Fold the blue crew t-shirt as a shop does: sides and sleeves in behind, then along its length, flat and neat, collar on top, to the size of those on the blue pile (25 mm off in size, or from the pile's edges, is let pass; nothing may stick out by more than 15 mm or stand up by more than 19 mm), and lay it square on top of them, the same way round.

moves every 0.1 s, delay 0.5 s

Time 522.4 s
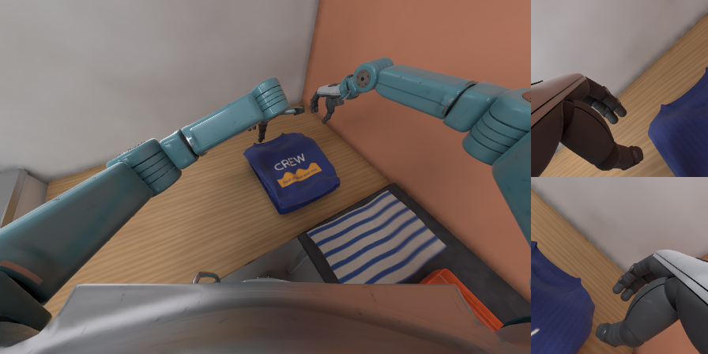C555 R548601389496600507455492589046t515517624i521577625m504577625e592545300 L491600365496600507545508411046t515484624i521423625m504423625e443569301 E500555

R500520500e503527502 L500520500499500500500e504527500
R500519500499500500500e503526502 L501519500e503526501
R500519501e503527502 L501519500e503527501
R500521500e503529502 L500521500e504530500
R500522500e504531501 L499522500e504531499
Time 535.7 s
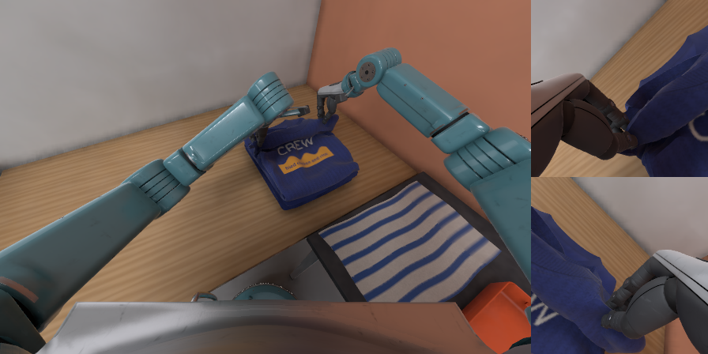C555 R547595380500600500455500590003t515530625i521546624m504548626e592556295 L493595352500600500545500411001t516468625i521451625m504452626e445575296 E500555

R501477499e490488497 L501477499501500500500e510485489
R501472500e490482497 L500473499e511481490
R500474500e490480497 L500474499e510480491
R500478500e491480497 L500478500e507480492
R500480500e492481497 L500480500e506480492
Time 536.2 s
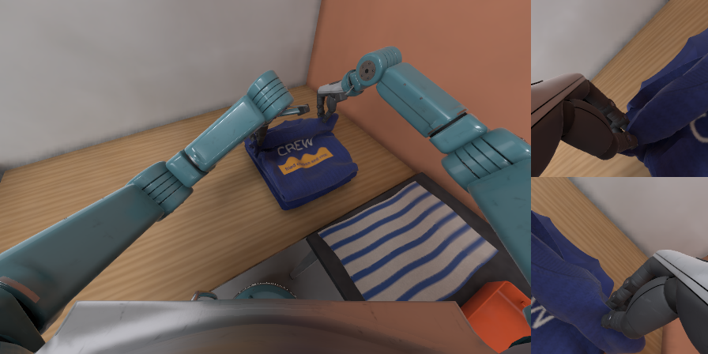C555 R547594381500600501455499590003t515530625i521546624m504548626e590557296 L493594353500600500545500411001t516468625i521451625m504452626e448576295 E500555

R500480500e492480497 L500480500e506480492
R500479500e492479497 L500479500e507479492
R500478501e492479498 L500478500e507479492
R499479501e491480498 L499480500e506480493
R500481500e492480498 L500481501e507480493
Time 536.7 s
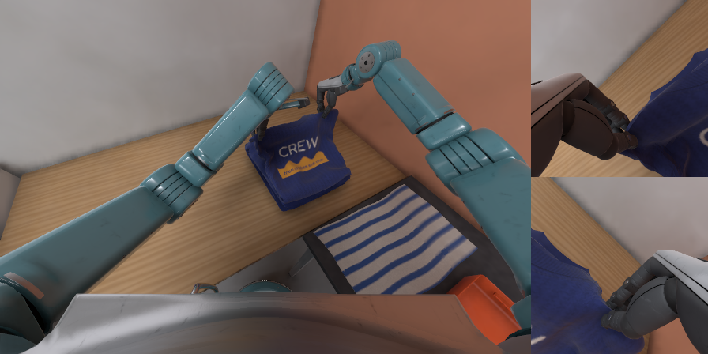C555 R547593385500600501456499590003t515530625i521546624m504548626e585559299 L493593357500600500545500411001t516468625i521451625m504452626e452577294 E500555

R500482500e491480498 L500481501e508480492
R500485500e490481497 L500484500e508482491
R500491500e491487498 L500491500e508488491
Re494496499 L500498500499500500500e507496494
Le504501498
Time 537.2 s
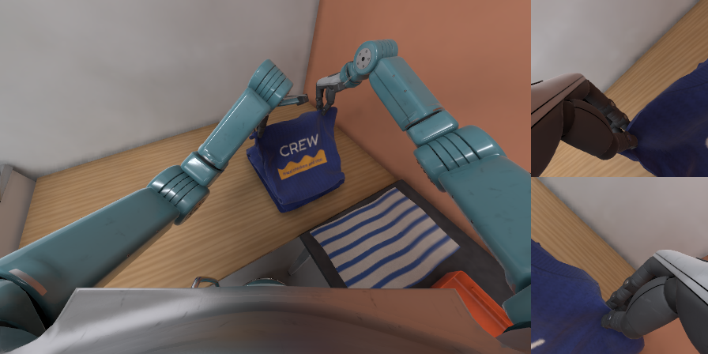C555 R547593389500600500455500590003t515530625i521546624m504548626e581559301 L493593361500600500545500411001t516468625i521451625m504452626e456578294 E500555

hold
R500498501
hold
R500499500
hold
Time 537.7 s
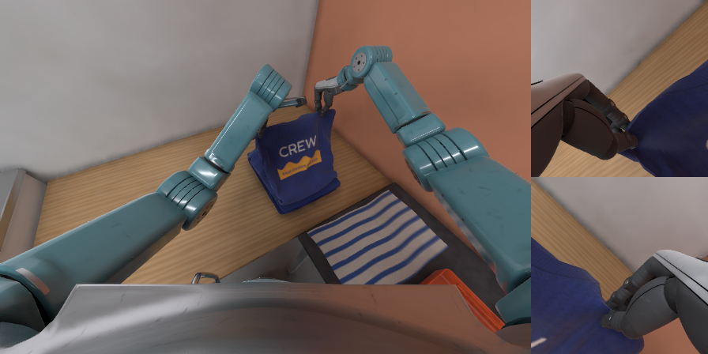C555 R547596390500600500455500590003t515530625i521546624m504548626e578561302 L493596363500600499545499411001t516468625i521451625m504452626e460579292 E500555

hold
hold
hold
hold
hold
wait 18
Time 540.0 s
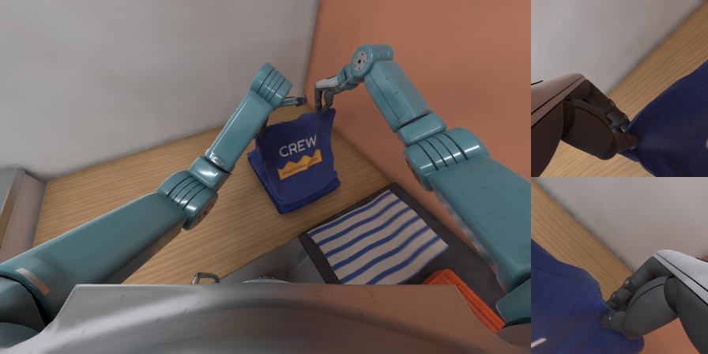C555 R547595390500600501456499590003t515530625i521546624m504548626e578561302 L493596363500600499545500411001t516468625i521451625m504452626e460579292 E500555

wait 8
R500499500 L500499500
R500497500 L500497500
R500493500e496494500 L500494500e503495497
R500489500e494489499 L500490500e504490495
R500486499e494485499 L500486499e503486495
R501484499e495482499 L500483499e503483496
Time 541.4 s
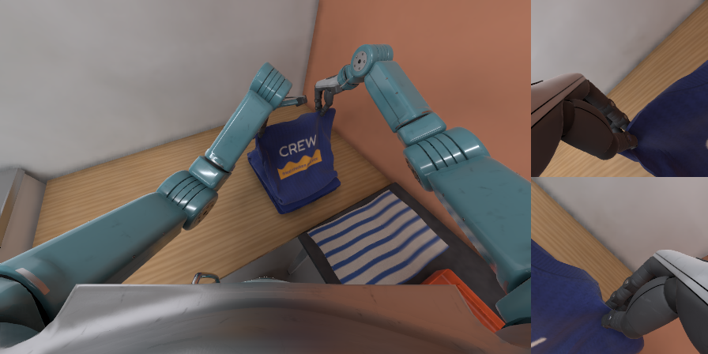C555 R547595390500600501455499590003t515530625i521546624m504548626e578561302 L493595363500600499545500411001t516468625i521451625m504452626e460579292 E500555

R500480500e495478499 L500480500e503480496
R500476500e495475499 L500477500e504477496
R500473500e496473499 L500473500e504475497
R500475500e496474499 L500474500e503476498
R500477500e496475499 L500477500501500500500e502478498
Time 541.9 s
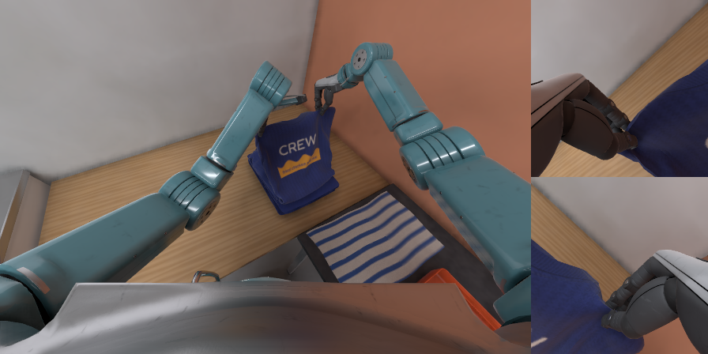C555 R547595392500600500455499590003t515530625i521546624m504548626e576561303 L493595364500600500545500411001t516468625i521451625m504452626e461579292 E500555

R500479500e496476499 L500479500e501478497
R500477500e496475499 L500477500e502476497
R500478500e496475499 L500477500e502476498
R500479500e497476499 L500480500e502478498
R500479500e497476499 L499480500e502478498
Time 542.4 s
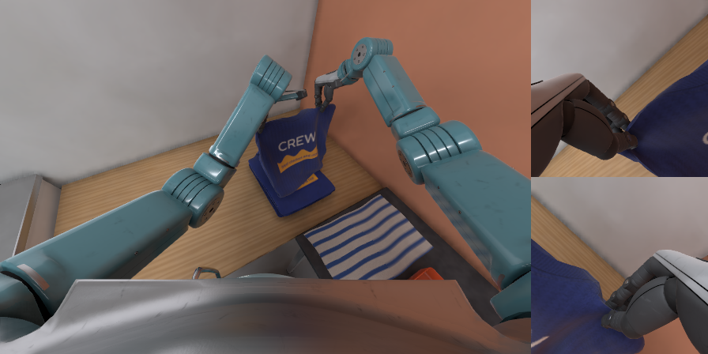C555 R547594394500600500455500590003t515530625i521546624m504548626e574559304 L493594366500600500545500411001t516468625i521451625m504452626e463578292 E500555

R500478500e497475499 L500478500e502477498
R500477500e497474500 L500477500e502476499
R500478500e497475500 L500479499e501477498
R500478500e497476500 L500478499e502477498
R500477500e498475500 L500477500e502476499
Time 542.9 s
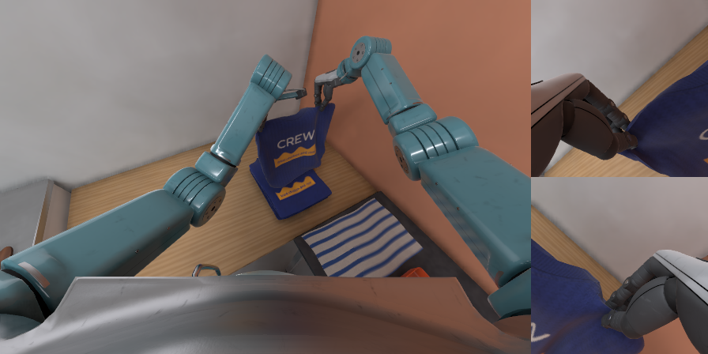C555 R547594395500600500456500590003t515530625i521546624m504548626e572557305 L493594368500600500545500411001t516468625i521451625m504452626e464577293 E500555

R501478500e498476500 L500478500e502477499
R501478500e498476500 L500478500e502477499
R500477499e498476500 L500477500e502477499
R500476500e498475500 L500476500e502476500
R499478500e498476500 L500478500e501477499
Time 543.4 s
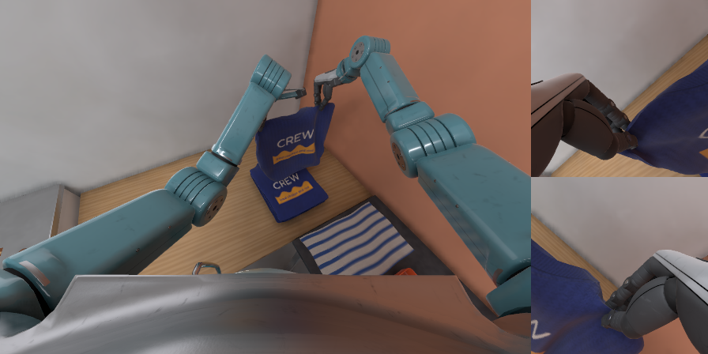C555 R547594397500600500455499590003t515530625i521546624m504548626e570556306 L493594369500600500545500411001t516468625i521451625m504452626e465577293 E500555

R499477500e498476500 L500477500e502477499
R500477500e498476500 L500477500e502477499
R500477500e498476500 L500477500e501477500
R500478500e499477500 L499478500e501478499
R500477500e499477500 L499478500e502477499
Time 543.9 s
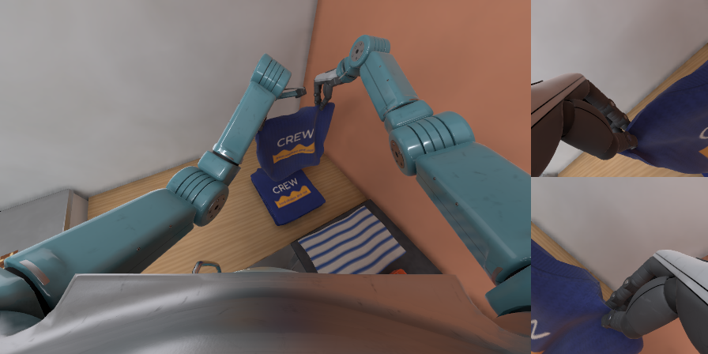C555 R547594397500600501455499590003t515530625i521546624m504548626e569556307 L493594370500600500545500411001t516468625i521451625m504452626e466576293 E500555

R501477499e499477500 L500478500e502477499
R501477499e499476500 L501476499e502476500
R500477500e498476500 L500476499e502476499
R500476500e498476501 L500477500e502477499
R500477500e498476500 L500477500e503477499
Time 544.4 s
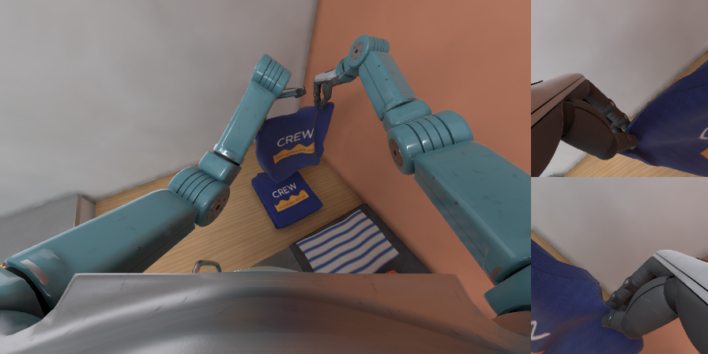C555 R547594398500600501455499590003t515530625i521546624m504548626e569556307 L493594370500600500545500411001t516468625i521451625m504452626e466576292 E500555

R500479500e498477500 L500479500e503477499
R500482500e498478500 L500482500e502479498
R500485500e498481500 L500486500e502482498
R500489500e499487500 L500489500e502488499
R500493500e499493500 L499492500e502494500
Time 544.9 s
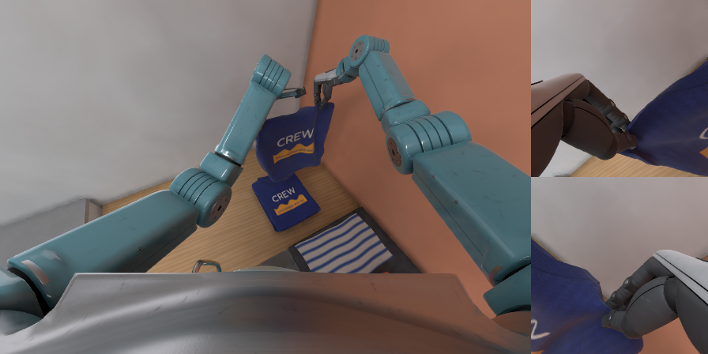C555 R547594398500600500455500590003t515530625i521546624m504548626e568556307 L493594370500600500545500411001t516468625i521451625m504452626e468577292 E500555

R500496500 Le502497500
hold
hold
hold
hold
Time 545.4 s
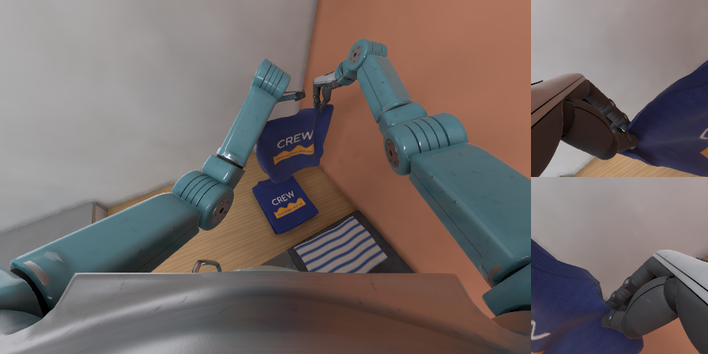C555 R547596398500600500455500590003t515530625i521546624m504548626e567556307 L493596370500600500545500411001t516468625i521451625m504452626e468577291 E500555

hold
hold
hold
hold
hold
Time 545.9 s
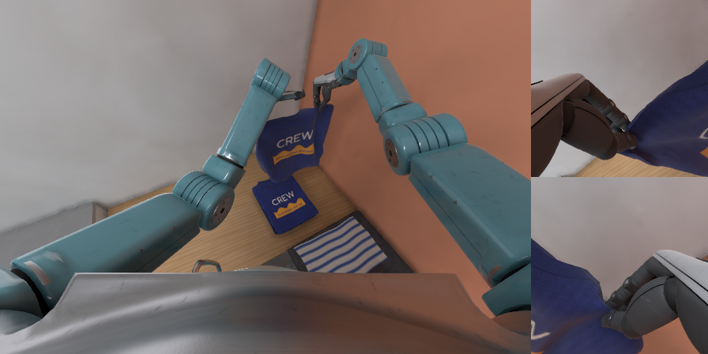C555 R547596398500600501455499590003t515530625i521546624m504548626e567557307 L493596370500600500545500411001t516468625i521451625m504452626e469577291 E500555

hold
hold
hold
hold
hold
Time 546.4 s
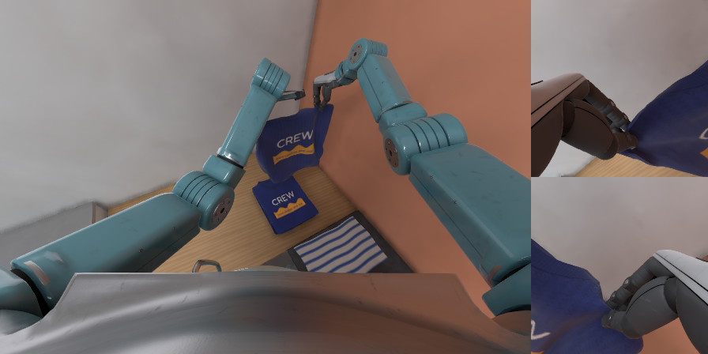C555 R547596398500600501455499590003t515530625i521546624m504548626e567557307 L493596370500600500545500411001t516468625i521451625m504452626e469577291 E500555

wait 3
R499499496499502500500 L497500500499502500500
R498499493499504500500 L494500501499505500500e491503503
R498500491500506500500 L492500502500506500500e487505504
R498500490500506500500 L492499502500506500500e486504504
R497500489500507500500 L492499502500507500500e486504503
R497500488500507500500 L491499503500508500500e485503503
R496500487500508500500 L490500503500508500500e484503503
R496499486500508500500 L490499503500508500500e483503504
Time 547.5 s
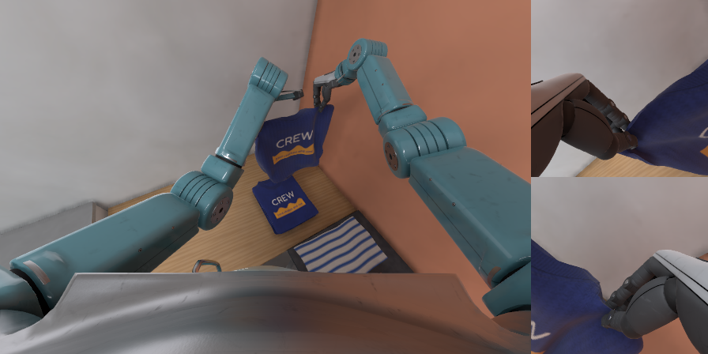C555 R547596396500600500459500591003t514530625i521546624m504548626e569561305 L491596371500600499541500409001t516468625i521451625m504452626e465578292 E500555

R495499485500509500500 L490500504500509500500e483503504
R495500485500509500500 L490499504500509500500e482502504
R494499484499509500500 L490499504500509500500e480500505
R493500483499510500500 L490500504500510500500e477498506
R492500483500511500500 L490500505500511499500e476497506
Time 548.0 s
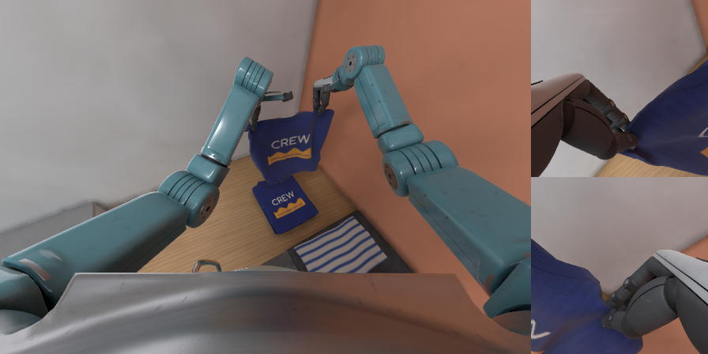C555 R545596390500600500472500596002t514530625i521547624m504548626e572570301 L487596372499600500528500404001t516468625i521451625m504452626e457580293 E500555

R492499482500511500500 L489500505500511499500e476496506
R491499481500511500500e500508494 L489499505500511500500e477495506
R491500481499511500500e503505496 L490499505500511500500e477493506
R491500481499511500500e500505496 L491500505499512500500e477492505
R490500481500511500500e496507496 L491500506500512500500e478491505
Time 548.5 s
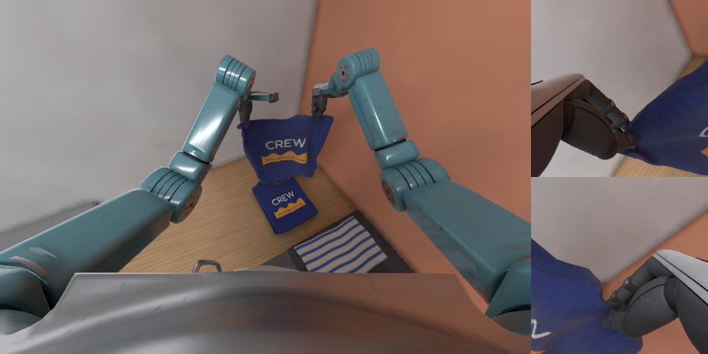C555 R542596381500600500489500599002t514530625i521547624m504549626e572577296 L481596374499600500511500401001t517468625i521451625m504452626e446580296 E500555

R488499480500512500500e496505497 L492500506500512499500e480491504
R487499480499512500500e498501500 L492499505500512499500e484493503
R487499480499512500500e499498502 L492499505500512500500
R487500480500512500500e498498502 L493500505500512500500t503460481
R486499480500513500500e496497503 L494499505500512500500
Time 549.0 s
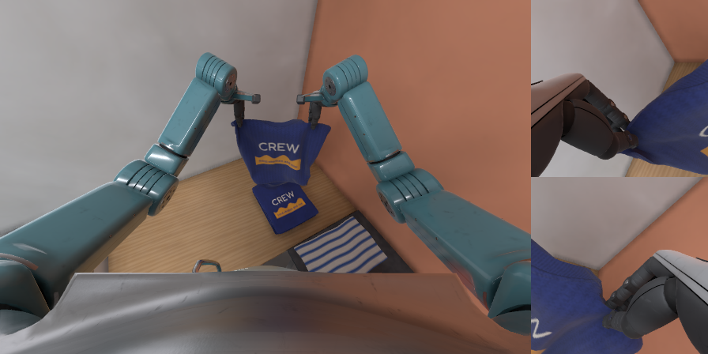C555 R537595371500600500510500600002t513530624i521547624m504549626e572582293 L476595377499600500489500401001t517468625i521451625m504452626e434576299 E500555

R485499480499512500500e494495505 L494499505500512500500
R483499481499512500500e496491507 L495500505500513500500
R482499481500512500500e508473516 L495500504500513500500
R483499482500512500500e516454524 L496499504500512500500
R486500482499512501500e512448524 L497499504499511500500
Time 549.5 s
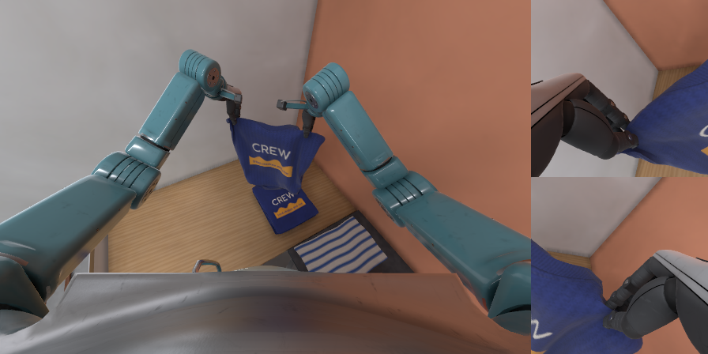C555 R530595361500600501532499595002t513531624i521546624m504549626e570581294 L473595380499600500468500405001t518467625i521451625m504452626e428573300 E500555

R487500482498512501500e501452520 L497500503500511500500
R485500483499512500500e491458516 L497499503500512499500
R483499484499512500500e485466512 L497500502500511500500
R483499484499511501500e482472509 L498500502500511500500
R484499485499511501500e481476507 L499500502500511500500
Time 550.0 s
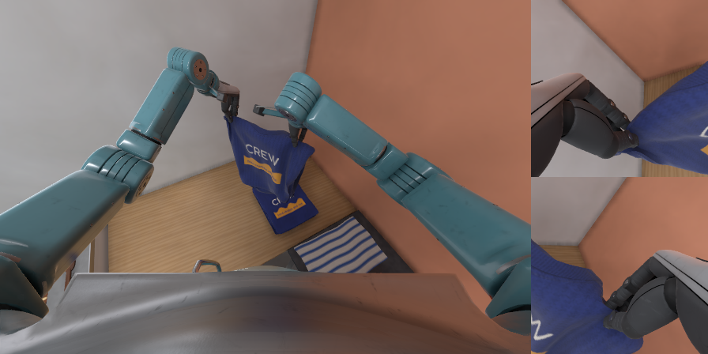C555 R521595351500600501552499586002t512531624i521546624m504549626e573565303 L470595382499600500447500415000t518467625i521451625m504453626e427569302 E500555

R485499486500511500500e480480505 L500499502500510500500
R485499487500510500500e477481504 L500499501500510500500
R484499488500509500500e480485502 L500499500500509500500
R485499489500509500500e479488501 L500500500500509500500
R486499489499509500500e481489500 L500499501500509500500
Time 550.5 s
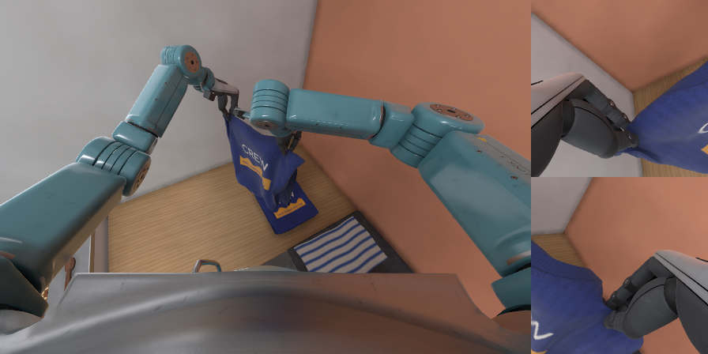C555 R513595342500600500569500573002t512531624i521546624m504549627e566548309 L469595384499600500431500428000t518467625i521451625m504453626e428566304 E500555

R486500490499508500500e482492499 L500500500500508500500
R487500491500507500500e481491499 L501499500500507500500
R488500491500507500500e484493498 L501500500500507500500
R489499492500506500500e485495499 L500500499500507500500
R489498493500506501500e487496498 L501498500500506500500t502460480
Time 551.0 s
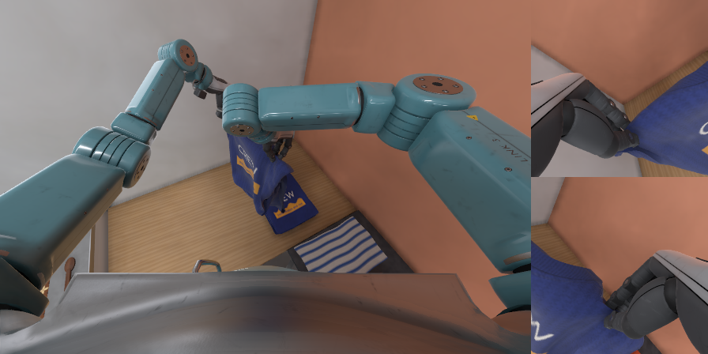C555 R505595335500600501581500559002t511531624i521546624m504549627e555540310 L469595384500600500419500441000t518467625i521451625m504453626e430561306 E500555

R491501493500505500500e488498498 L500502499499505500500
R494498497500503500500
L500501499
hold
hold
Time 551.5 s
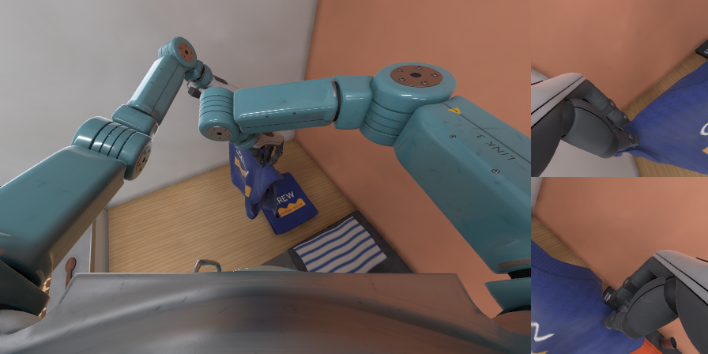C555 R499595331500600500587500549002t511531624i521546624m504549627e546537309 L469595384500600501412500452000t519467625i521451625m504453626e432558307 E500555

hold
hold
hold
hold
hold
